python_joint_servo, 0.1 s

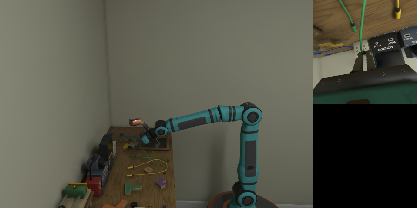R joints 3 0 107 -10 20 12, 825 -47 984, 80 -10 -60, 12 99 0, 10. Camera 694 1312 1731, -1 -95 -32, -100 1 2
arm.servo_j([0.044, 0.001, 1.863, -0.176, 0.349, 0.213])
arm.gripper.move(0.010)

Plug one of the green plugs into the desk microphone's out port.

arm.servo_j([0.068, -0.030, 1.792, -0.103, 0.446, 0.125])
arm.gripper.move(0.000)
